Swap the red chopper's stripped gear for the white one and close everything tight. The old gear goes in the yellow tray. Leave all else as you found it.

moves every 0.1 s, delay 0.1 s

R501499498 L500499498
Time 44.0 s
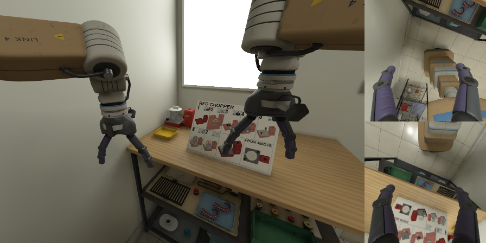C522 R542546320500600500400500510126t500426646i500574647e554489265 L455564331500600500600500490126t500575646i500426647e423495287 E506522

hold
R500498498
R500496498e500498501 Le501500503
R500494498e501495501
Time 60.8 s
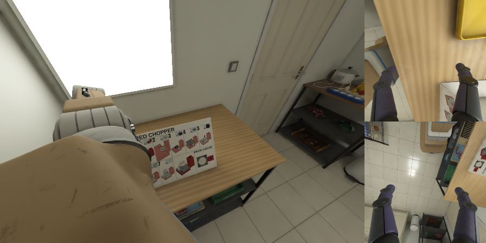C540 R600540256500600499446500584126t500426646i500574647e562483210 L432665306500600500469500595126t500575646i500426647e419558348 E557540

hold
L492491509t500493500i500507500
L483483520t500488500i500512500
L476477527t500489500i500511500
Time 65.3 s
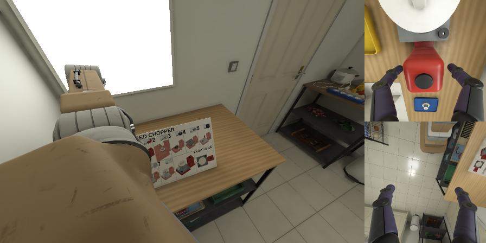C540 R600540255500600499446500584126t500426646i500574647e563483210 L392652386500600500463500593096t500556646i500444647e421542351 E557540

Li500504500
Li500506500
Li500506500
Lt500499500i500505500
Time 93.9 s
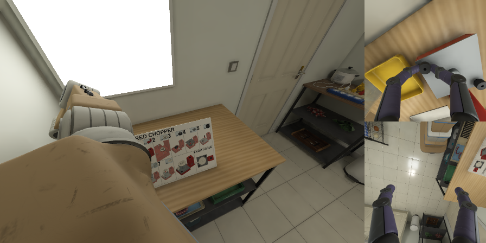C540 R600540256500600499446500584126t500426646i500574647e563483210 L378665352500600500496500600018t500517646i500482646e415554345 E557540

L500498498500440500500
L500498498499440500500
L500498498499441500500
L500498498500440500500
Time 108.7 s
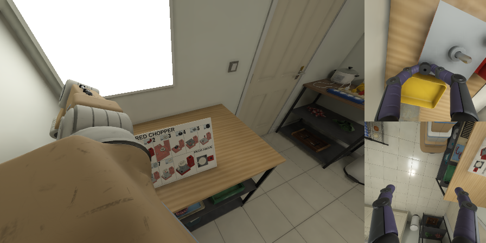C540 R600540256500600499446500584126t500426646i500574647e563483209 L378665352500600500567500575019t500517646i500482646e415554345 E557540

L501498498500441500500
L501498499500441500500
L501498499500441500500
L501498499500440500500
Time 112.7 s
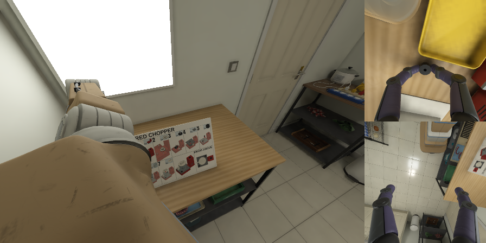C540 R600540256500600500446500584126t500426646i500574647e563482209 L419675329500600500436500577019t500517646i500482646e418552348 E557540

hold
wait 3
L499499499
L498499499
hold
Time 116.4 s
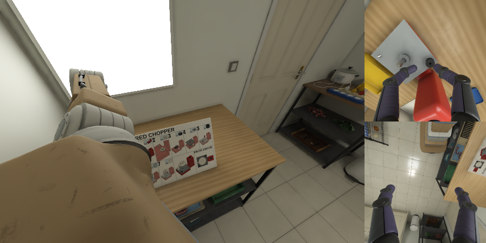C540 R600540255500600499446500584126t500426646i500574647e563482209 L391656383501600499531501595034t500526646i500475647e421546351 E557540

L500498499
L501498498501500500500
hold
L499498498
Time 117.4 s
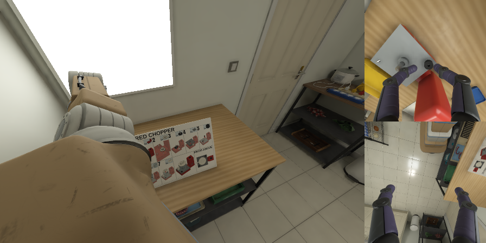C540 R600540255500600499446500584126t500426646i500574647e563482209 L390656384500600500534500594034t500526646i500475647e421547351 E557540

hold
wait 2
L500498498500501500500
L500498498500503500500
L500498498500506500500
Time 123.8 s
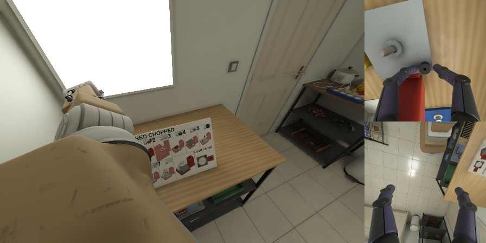C540 R600540256500600499446500584126t500426646i500574647e563482209 L394666385500600500491500600033t500525646i500476646e418555347 E557540

L500497497500560500500i500501500
L500498498500560500500
L500498498501560500500
L500497498501547499500
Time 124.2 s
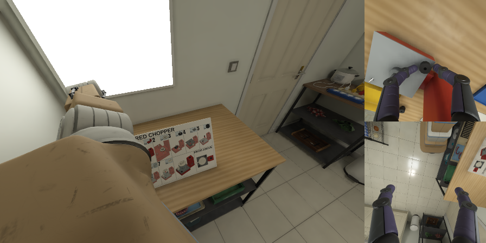C540 R600540255500600499446500584126t500426646i500574647e563482209 L394665385500600500572501569032t500525646i500476647e419555348 E557540

L499497498500525500500
hold
hold
hold
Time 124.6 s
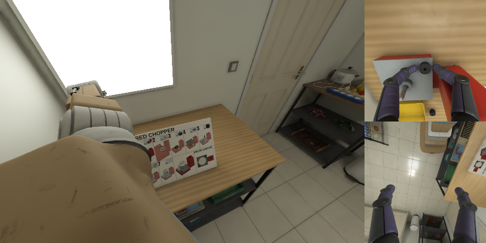C540 R600540255500600499446500584126t500426646i500574647e563482209 L394665385500600500594500533032t500525646i500476647e419555348 E557540

Lt500494500i500505500
hold
Lt500494500i500505500
Lt500494500i500505500
Lt500499499i500502500
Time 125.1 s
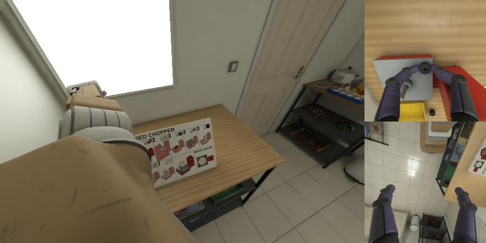C540 R600540255500600499446500584126t500426646i500574647e563482209 L394665385500600500594500534022t500519647i500480647e419555348 E557540

Lt500494497i500507497
Lt500490495i500515494
Lt500485494i500519492
L500497497500488500500t500486495
L500497497500467500500
L500497498500453500500
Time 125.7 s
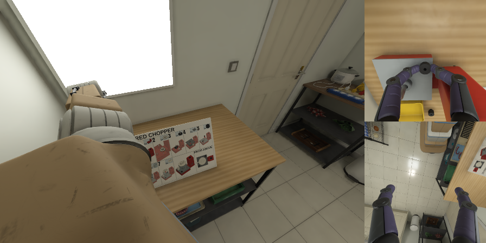C540 R600540255500600499446500584126t500426646i500574647e563482209 L394666385500600500592500540019t500517646i500482646e419555348 E557540

L500497497501448500500
L500497497501446500500
L500497497500445500500
L500497497500445499500
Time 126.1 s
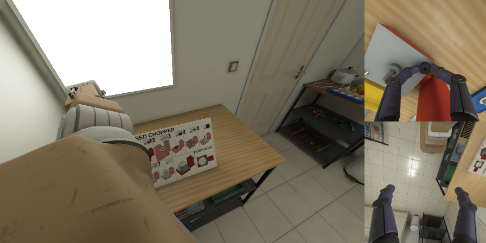C540 R600540255500600499446500584126t500426646i500574647e563482209 L394666385500600500542500591019t500517646i500482646e419554348 E557540

L500497497500446499500
L500497497500447500500
L500497498500447500500
L500496497500458500500
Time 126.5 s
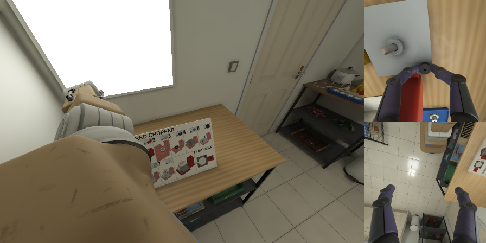C540 R600540255500600500446500584126t500426646i500574647e563482209 L394666385500600500465500594019t500517646i500482646e418555347 E557540

L500496497500479500500
hold
hold
hold
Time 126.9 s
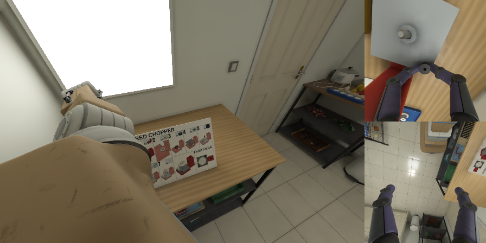C540 R600540255500600499446500584126t500426646i500574647e563482209 L394665385500600500432500573018t500517646i500482646e417555346 E557540

hold
hold
L501496497
Le498502498
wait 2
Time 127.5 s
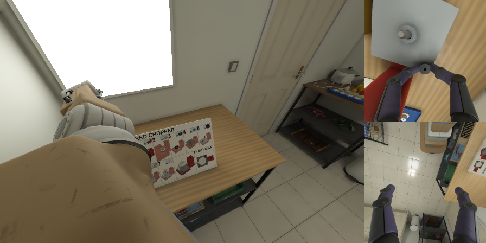C540 R600540255500600499446500584126t500426646i500574647e563482209 L394665385500600500432500574019t500517646i500482646e417555346 E557540

hold
Lt500490496i500514495
L500496497500502500500t500497499i500505499
L500496497500511500500t500501500i500499500
L500496497500523500500t500503500i500497500
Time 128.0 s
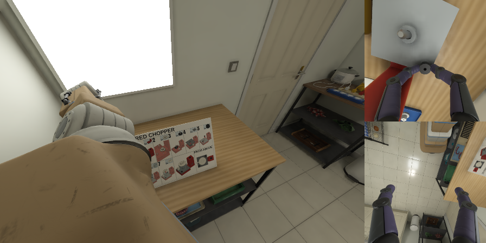C540 R600540255500600499446500584126t500426646i500574647e563482209 L394665385500600500433500574019t500518646i500482646e417556346 E557540

L500496497501539500500t500505500i500495500
L501497497501553500500t500506500i500495500
L500498497500559500500t500504500i500497500
L500498498500561500500t500501500
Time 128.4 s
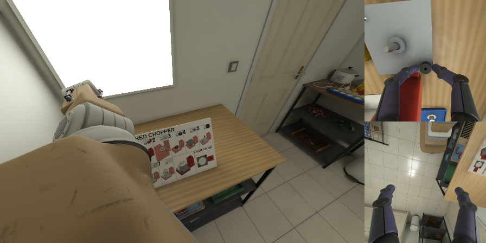C540 R600540255500600500446500584126t500426646i500574647e563482209 L394665385500600500480500598029t500523646i500477647e418554347 E557540

L500497498500560500500
L500497498500559500500
L500498498500561500500
L500498498501556500500
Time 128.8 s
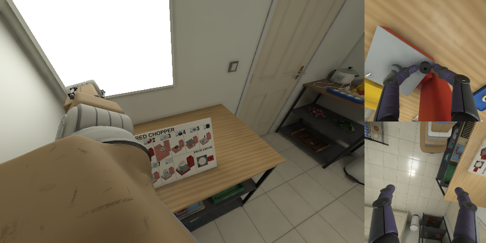C540 R600540256500600499446500584126t500426646i500574647e563482209 L394665385500600500564500577032t500524646i500476647e419554348 E557540

L500497498501535500500
L499497497500514500500
hold
hold
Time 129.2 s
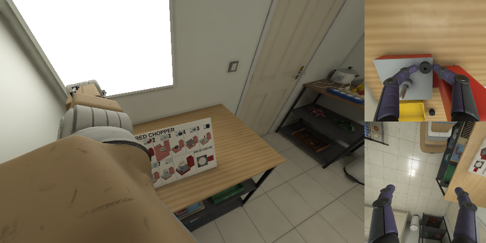C540 R600540255500600499446500584126t500426646i500574647e563482209 L394665385500600500594500533032t500524646i500476647e419554348 E557540

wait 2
L500498498
hold
L500498498
L500498498
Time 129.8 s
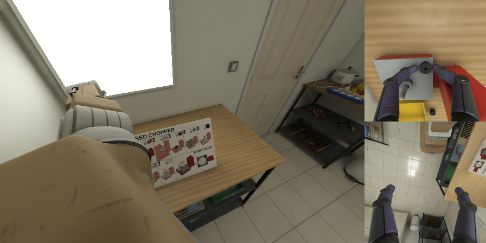C540 R600540255500600499446500584126t500426646i500574647e563482209 L393665385500600500594500533032t500524646i500476647e419554348 E557540

hold
hold
Lt500494500i500505500
hold
Lt500494500i500505500
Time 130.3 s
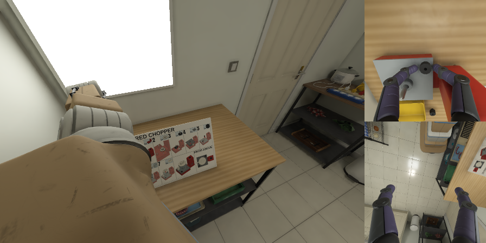C540 R600540255500600499446500584126t500426646i500574647e563482209 L393665385500600500594500533029t500523646i500477647e419555348 E557540

Lt500500499i500505500
Lt500498499i500502499
Lt500492497i500508497
Lt500487496i500515494
Lt500485495i500518493
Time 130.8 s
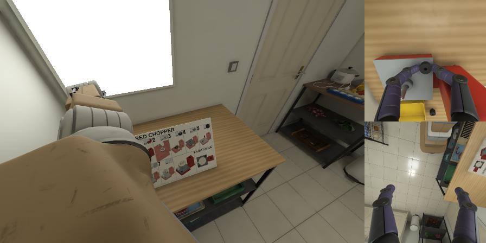C540 R600540255500600499446500584126t500426646i500574647e563482209 L393665385500600500594500533022t500520646i500481646e419555348 E557540

L500497498500488500500i500518493
L499497498500467500500i500518493
L499497498501452500500
L499497498501447500500
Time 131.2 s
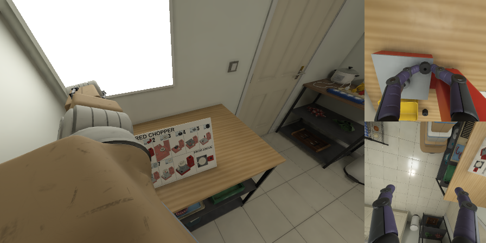C540 R600540255500600499446500584126t500426646i500574647e563482209 L394666385500600500585500553019t500518646i500482646e419555348 E557540

L500497498500446500500
L500497498500446500500
L500497498500446500500
L500497498500446500500
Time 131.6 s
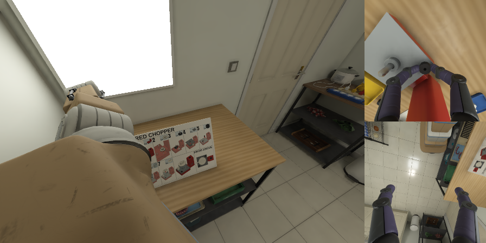C540 R600540255500600500446500584126t500426646i500574647e563482209 L394666385500600500523500597019t500518646i500482646e418555347 E557540

L500497498500447500500
L500497497500446500500
L500497497500458500500
L500497497500480500500
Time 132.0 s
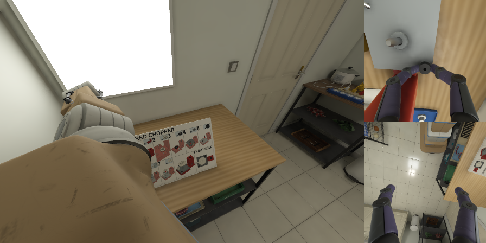C540 R600540256500600500446500584126t500426646i500574647e563482209 L393665385500600500447500584019t500518646i500482646e417556347 E557540

hold
hold
Lt500490497i500514495
L500497498500502500500t500497499i500505499
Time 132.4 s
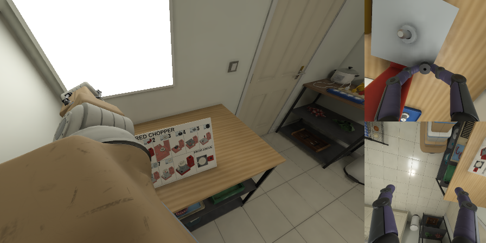C540 R600540256500600499446500584126t500426646i500574647e563482209 L393665385500600500432500574019t500518646i500482646e417556346 E557540

L500497498501511500500t500501500i500499500
L500498497501523500500t500503500i500497500
L500498497500540500500t500505500i500496500
L501498498500553500500
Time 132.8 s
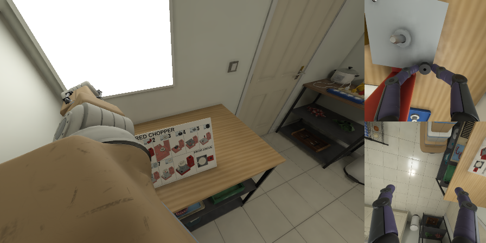C540 R600540256500600500446500584126t500426646i500574647e563482209 L393666385500600500452500588025t500520646i500479647e417556346 E557540

L501497498500558500500t500503500i500499500
L500497497500559500500
L500497497500560500500i500499500
L500498497500561500500
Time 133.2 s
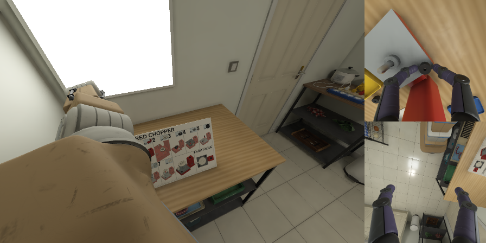C540 R600540255500600499446500584126t500426646i500574647e563482209 L393665385500600500535500594031t500524646i500477647e419555348 E557540

L500498498501560500500
L500497498501557500500
L500497498500535500500
L500498498500513500500
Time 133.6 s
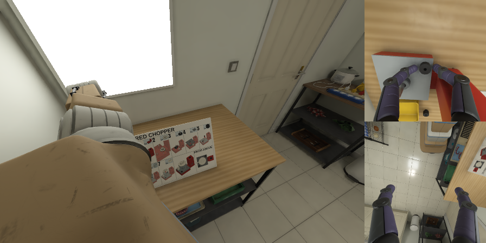C540 R600540255500600500446500584126t500426646i500574647e563482209 L394665385500600500592500538032t500524646i500476647e419554348 E557540

hold
hold
Lt500494500i500505500
hold
Lt500494500i500505500
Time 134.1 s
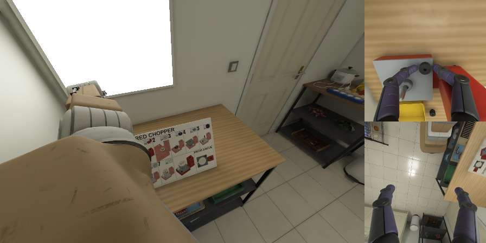C540 R600540255500600499446500584126t500426646i500574647e563482209 L394666385500600500594500533030t500523646i500476647e419555348 E557540

Lt500499500i500505500
Lt500498500i500501500
Lt500494498i500508497
Lt500488495i500515494
Lt500485494i500520492
L499497498500496500500
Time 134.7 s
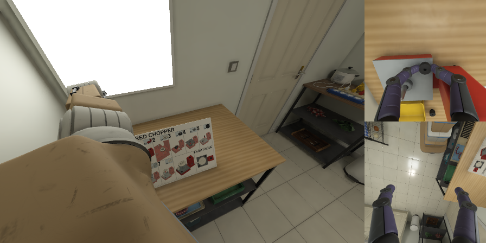C540 R600540255500600499446500584126t500426646i500574647e563482209 L394666385500600500594500533020t500518646i500481646e419555348 E557540

L499497497500478500500
L499497497500459500500
L499497498500449500500
L500497498500446500500
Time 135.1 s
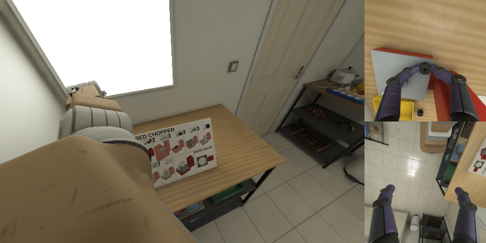C540 R600540255500600499446500584126t500426646i500574647e563482209 L394666385500600500580500560019t500518646i500482646e419555348 E557540

L500497497500445500500
L500497497500446500500
L500497497500447500500
L500497497501446500500
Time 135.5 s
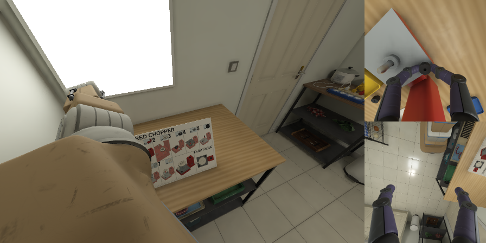C540 R600540255500600500446500584126t500426646i500574647e563482209 L394666385500600500514500599019t500518646i500482646e418555347 E557540

L500496498501446500500
L500496498500450500500
L500497498500469500500e497506496
L501497498500489500500
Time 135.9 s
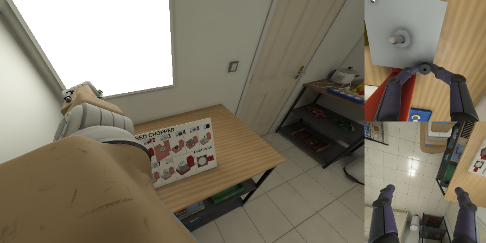C540 R600540255500600500446500584126t500426646i500574647e563482209 L393666385500600500440500580019t500517646i500482646e417556347 E557540

hold
hold
hold
hold
Lt500493498i500510497
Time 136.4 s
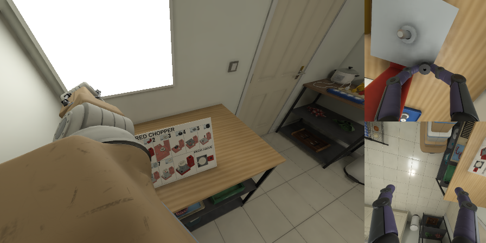C540 R600540256500600499446500584126t500426646i500574647e563482209 L393665385500600500432500574019t500517646i500482646e417556346 E557540

L500497497500502500500t500499500i500501500
L500497497500511500500t500502500i500498500
L500497498500523500500t500504500i500496500
L500497497500539500500t500506499i500495499
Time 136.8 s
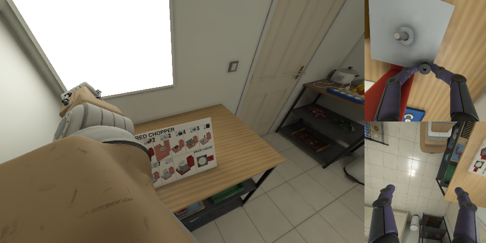C540 R600540256500600500446500584126t500426646i500574647e563482209 L393665385500600500441500581023t500519646i500480647e417556346 E557540

L500497497501552500500i500496500
L500497497501559500500t500503500i500498500
L500497497500560500500
L500497497500561500500
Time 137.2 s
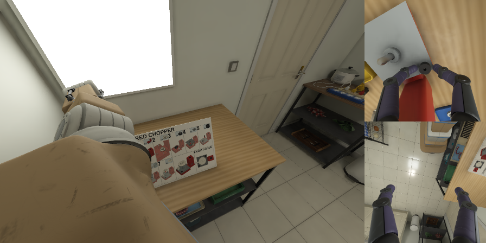C540 R600540255500600499446500584126t500426646i500574647e563482209 L394665385500600500513500599032t500525646i500476647e418555347 E557540

L500497497500560500500
L500497498500560500500
L500498498500556500500
L500498498500536500500
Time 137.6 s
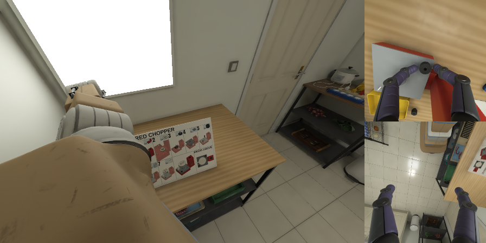C540 R600540255500600499446500584126t500426646i500574647e563482209 L394665385500600500585500553032t500525646i500476647e419554348 E557540

L500497498500514500500
hold
hold
Lt500495500i500505500
hold
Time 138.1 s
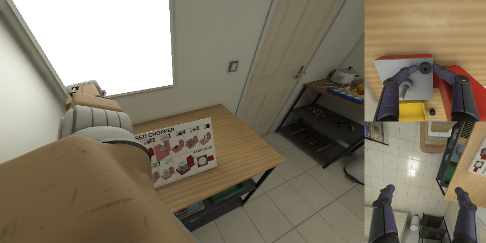C540 R600540255500600499446500584126t500426646i500574647e563482209 L394665385500600500594500534032t500525646i500476647e419554348 E557540

Lt500495500i500505500
Lt500495500i500505500
Lt500499500i500505500
Lt500496498i500507498
Lt500491496i500514494
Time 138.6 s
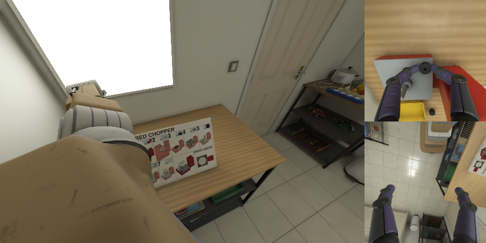C540 R600540255500600499446500584126t500426646i500574647e563482209 L393665385500600500594500534022t500520647i500481647e419554348 E557540

Lt500486494i500519491
L500498498501497500500i500518492
L500497498501479500500t500486495i500518493
L500497497500458499500
